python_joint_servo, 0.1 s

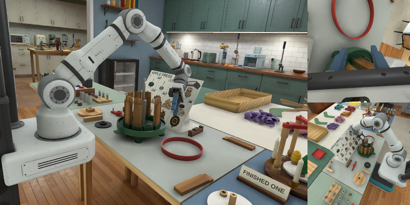R joints 6 42 88 -25 85 64, 540 -142 136, -55 -37 -75, -66 -36 66, 52. Torso joints 409. Base. Camera -151 -797 428, 63 73 -26, 77 -63 7
arm.servo_j([0.098, 0.732, 1.534, -0.440, 1.478, 1.124])
arm.gripper.move(0.052)
torso.move(0.409)
base.move(0.000, 0.000, 0.000)

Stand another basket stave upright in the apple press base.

arm.servo_j([0.189, 0.768, 1.535, -0.484, 1.528, 1.372])
